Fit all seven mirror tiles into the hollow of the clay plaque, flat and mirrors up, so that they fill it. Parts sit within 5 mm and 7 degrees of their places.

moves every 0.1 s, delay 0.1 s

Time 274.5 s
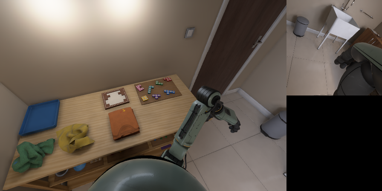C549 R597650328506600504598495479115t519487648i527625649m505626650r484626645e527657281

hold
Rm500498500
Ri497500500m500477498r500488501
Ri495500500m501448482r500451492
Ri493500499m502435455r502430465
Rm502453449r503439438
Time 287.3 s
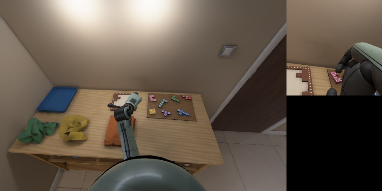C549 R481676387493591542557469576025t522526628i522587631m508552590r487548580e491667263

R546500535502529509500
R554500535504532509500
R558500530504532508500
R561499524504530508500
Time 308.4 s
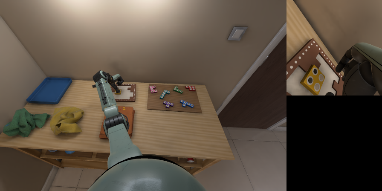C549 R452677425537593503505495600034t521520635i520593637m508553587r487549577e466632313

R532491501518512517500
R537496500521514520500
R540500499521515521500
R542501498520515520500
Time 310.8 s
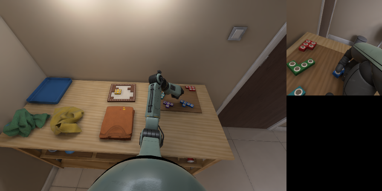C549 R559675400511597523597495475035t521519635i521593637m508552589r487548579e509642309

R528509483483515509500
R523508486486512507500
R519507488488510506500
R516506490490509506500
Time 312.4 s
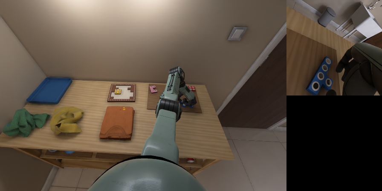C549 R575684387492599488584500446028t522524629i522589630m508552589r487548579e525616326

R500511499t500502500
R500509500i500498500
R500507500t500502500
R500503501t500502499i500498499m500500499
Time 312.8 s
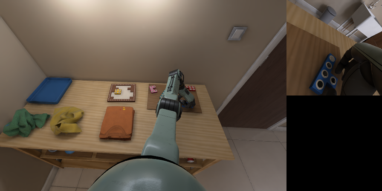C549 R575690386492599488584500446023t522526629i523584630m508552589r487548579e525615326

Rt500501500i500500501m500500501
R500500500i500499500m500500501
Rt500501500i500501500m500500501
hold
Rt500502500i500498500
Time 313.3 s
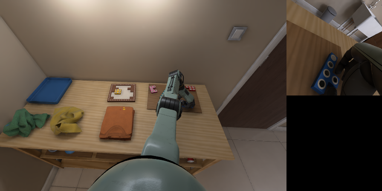C549 R575690387492599488584500446020t522529628i523584630m508552590r487548579e525614327

R500501500t500504500i500495500
R500502500t500505500
Ri500495500
Ri500495500
R500500500t500502500
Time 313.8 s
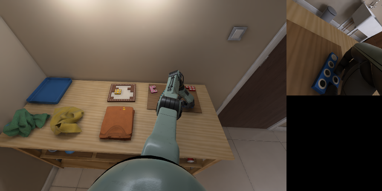C549 R575691386492599488584500446013t522533629i523579630m508552590r487548579e525614327

Rt500502500i501495500
Rt500499500i500499500
Rt501503498i501495498m500500497r500500498
Rt501508497i501492496m500499496r500500496
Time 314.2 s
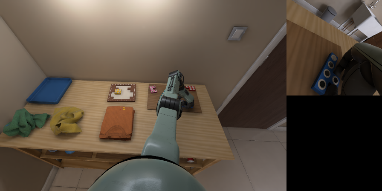C549 R575691387492599488584500446011t522534629i524575631m508552589r487548579e525614327

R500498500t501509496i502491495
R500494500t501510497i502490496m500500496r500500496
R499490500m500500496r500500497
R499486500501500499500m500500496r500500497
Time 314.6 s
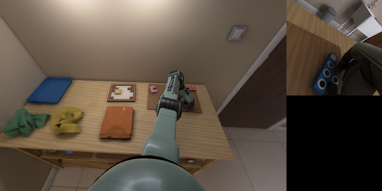C549 R575689386492599488584500446008t523535628i524574630m508552585r487548575e525615326

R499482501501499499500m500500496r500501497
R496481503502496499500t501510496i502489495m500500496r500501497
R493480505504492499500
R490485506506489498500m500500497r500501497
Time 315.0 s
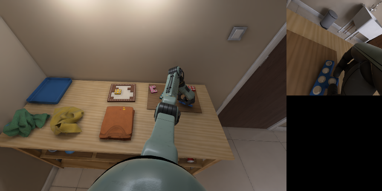C549 R574681388494599491586500450008t523535629i525574631m508552580r487549571e523621323

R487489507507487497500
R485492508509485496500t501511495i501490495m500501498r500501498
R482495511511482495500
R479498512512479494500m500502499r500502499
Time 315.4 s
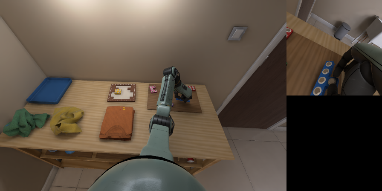C549 R568676392500600503595501470008t523535629i525573631m508552577r487550568e517634315

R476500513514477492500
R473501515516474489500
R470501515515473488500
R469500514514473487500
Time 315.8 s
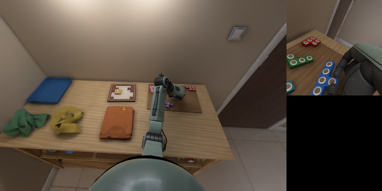C549 R556676400510596527599487510009t523535629i524573631m508554576r487552567e507652296

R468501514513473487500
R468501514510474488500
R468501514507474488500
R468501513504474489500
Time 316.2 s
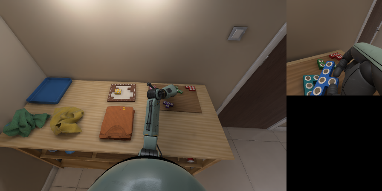C549 R543676407513589545583466544009t523535629i524573631m508554576r487552567e502661283

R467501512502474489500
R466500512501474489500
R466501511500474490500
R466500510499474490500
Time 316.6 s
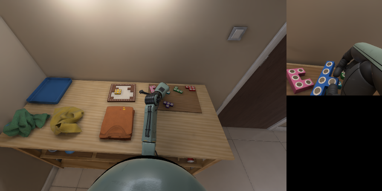C549 R528676413509587549553454571009t523535629i524573631m508554576r487552567e501663278

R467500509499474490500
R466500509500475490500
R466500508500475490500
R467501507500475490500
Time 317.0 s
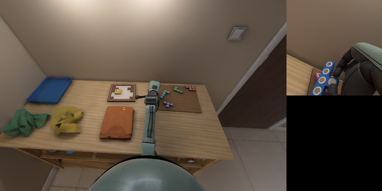C549 R512675416505586550515450585009t523535629i524573631m508554576r487552567e501662278

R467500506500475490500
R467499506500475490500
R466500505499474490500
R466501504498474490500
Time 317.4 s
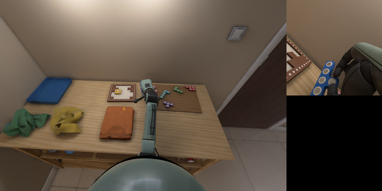C549 R499675419502586551479451584009t523535629i524573631m508554576r487552567e501661281

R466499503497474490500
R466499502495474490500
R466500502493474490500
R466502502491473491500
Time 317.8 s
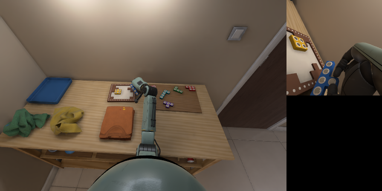C549 R482676420497590544436465569009t523535629i524573631m508554576r487552567e501655294

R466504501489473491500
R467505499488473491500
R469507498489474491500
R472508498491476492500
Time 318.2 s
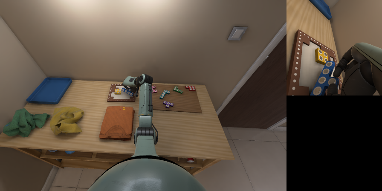C549 R468679419497596528410485541009t523535629i524573631m508554576r487552567e498642310

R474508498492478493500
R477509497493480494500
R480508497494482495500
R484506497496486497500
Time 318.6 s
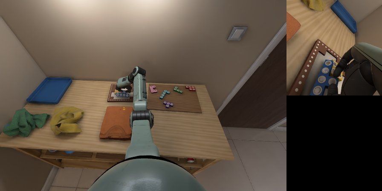C549 R459682418499598518401496515009t522536629i524574631m508554576r487552567e494630321

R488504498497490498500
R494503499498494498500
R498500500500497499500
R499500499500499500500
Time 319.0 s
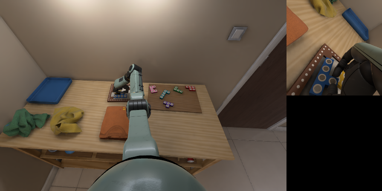C549 R454684417500599514400500501009t523535629i524574631m508554576r487552567e491619328

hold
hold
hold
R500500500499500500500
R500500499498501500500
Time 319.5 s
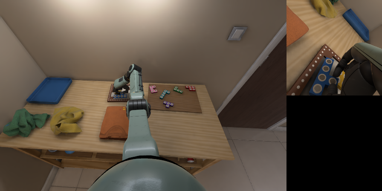C549 R454684417500599514400500501009t523535629i524574631m508554576r487552567e491619329

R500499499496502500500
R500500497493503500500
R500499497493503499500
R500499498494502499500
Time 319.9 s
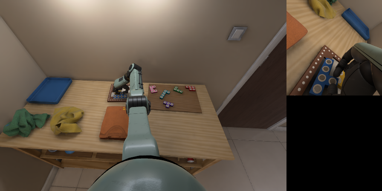C549 R454684415501600505400500504009t523535629i524574631m508554576r487552567e490612332

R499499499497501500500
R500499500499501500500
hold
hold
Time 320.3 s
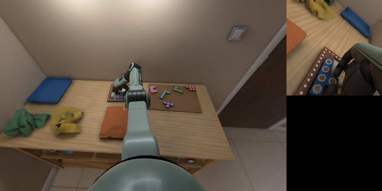C549 R454684415501600501400501506009t523535629i524574631m508554576r487552567e490608334

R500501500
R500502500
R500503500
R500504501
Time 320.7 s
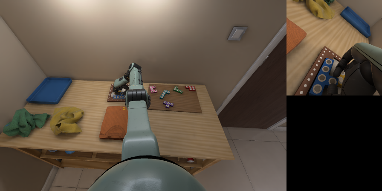C549 R454684415501600501400501506009t523535629i524574631m508554576r487552567e490608334

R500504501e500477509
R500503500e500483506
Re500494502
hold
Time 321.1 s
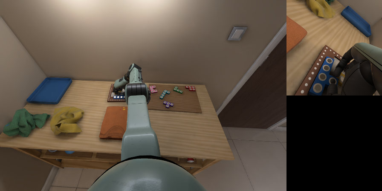C549 R454686415501600501400501506009t523535629i524574631m508554576r487552567e490601337

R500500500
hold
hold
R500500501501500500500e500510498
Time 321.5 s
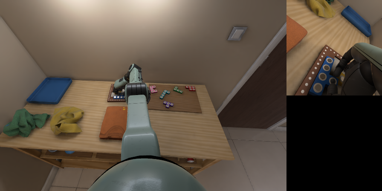C549 R454686415501600501400501506009t523535629i524574631m508554576r487552567e490601337

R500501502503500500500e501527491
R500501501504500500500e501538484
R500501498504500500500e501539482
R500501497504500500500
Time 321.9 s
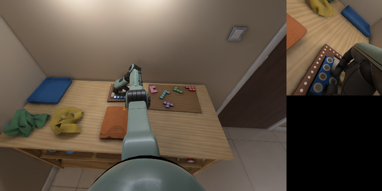C549 R454687416501600505400501506009t523535629i524574631m508554576r487552567e490611333

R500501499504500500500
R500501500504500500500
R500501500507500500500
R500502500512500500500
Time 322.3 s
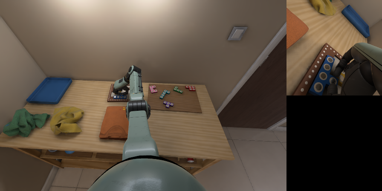C549 R454686416502599511400501506009t523535629i524574631m508554576r487552567e490621327

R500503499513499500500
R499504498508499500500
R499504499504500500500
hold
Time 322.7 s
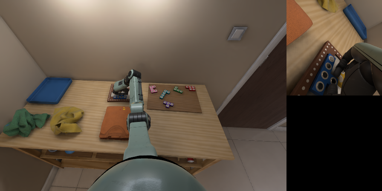C549 R454687416502597526400500505009t523536629i524574631m508554576r487552567e490633319

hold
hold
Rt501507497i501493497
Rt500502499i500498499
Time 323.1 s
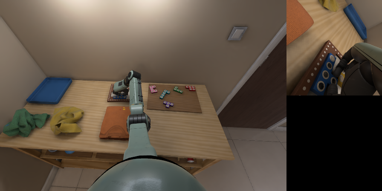C549 R454688416502596527400500505009t523536629i524574631m508554576r487552567e490634318

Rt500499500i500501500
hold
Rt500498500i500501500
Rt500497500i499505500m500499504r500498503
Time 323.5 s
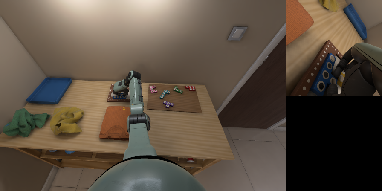C549 R454688416502596527400500506010t523535629i524574631m508554576r487552567e490634318

Rt500494500i499508500m500500507r500497507
Rt500493501i499508499m500500507r500497508
Rt500496500m500500507r500498508
Rt500500499m500499506
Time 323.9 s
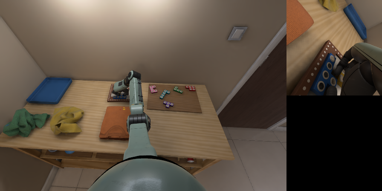C549 R454688416502596528400500506019t523529629i523582631m508554582r487549574e490634318

R500499500t500501499m500499505r500500504
hold
R500498500
Rm500500501
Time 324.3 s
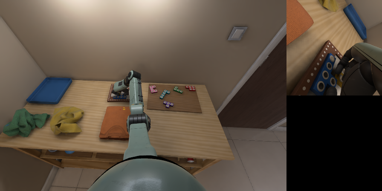C549 R454688416502596527400500506020t522528629i523584630m508553589r487548579e490634318

R500497500
R500494500
R501489500
R501485499
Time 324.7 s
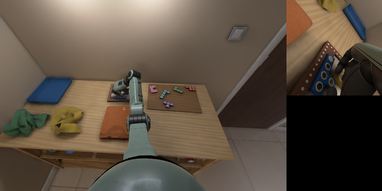C549 R454685416502596528400500506020t522528629i523584630m508552590r487549580e491634318

R504481499501502501500
R509480498503505503500
R516481496505508505500
R526484493507512507500
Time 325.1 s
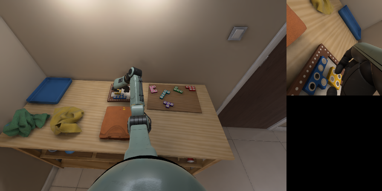C549 R456678416501595530400498509020t522528629i523584630m508552590r487549580e492636316

R535488491508516510500
R541493489509520512500
R546497488508523513500
R549499488506524512500
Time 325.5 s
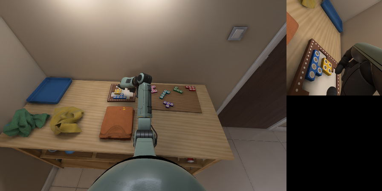C549 R472672412496590543409479535020t522528629i523584630m508552590r487549580e501653296

R549501488504524511500
R549502488502524510500
R549502488500525509500
R549501488499525508500
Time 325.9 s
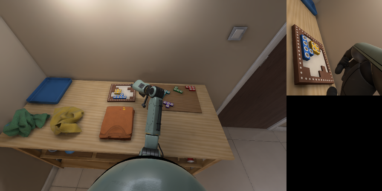C549 R494672406498587549432463563020t522528629i523584630m508552590r487549580e505661281

R549501488499525508500
R549503488500525508500
R549505488499525507500
R549508488497526506500
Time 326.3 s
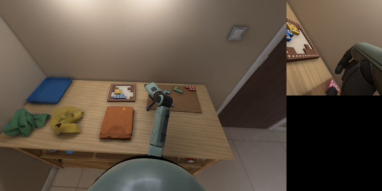C549 R513672401504588548461458582020t522528629i523584630m508552590r487549580e506664274

R548511489494526503500
R544513490489525499500
R540513491486525496500
R536512492483524492500
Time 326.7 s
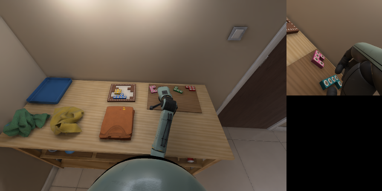C549 R537677395517593532501467594020t522528629i523584630m508552590r487549580e507664272

R531511493480522489500
R527510495480520488500
R521508496482516488500
R514505497486511490500
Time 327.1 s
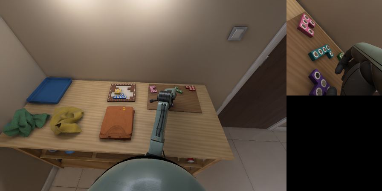C549 R550682391533594502526489596020t522528629i523584630m508552590r487549580e507661282

R508502499491506494500
R503501499495503497500
hold
R500501500500500499500
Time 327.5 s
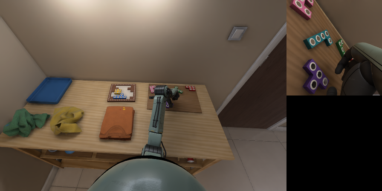C549 R554683389541590484536500593020t522528629i523584630m508552590r487549580e507657289

hold
hold
R499503500
R499507500
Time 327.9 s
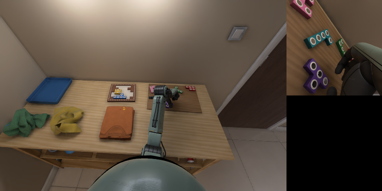C549 R554683389542589484536500593020t522528629i523584630m508552590r487549580e507657289

R499512500
R499515499
R500513499500501499500
R500508500
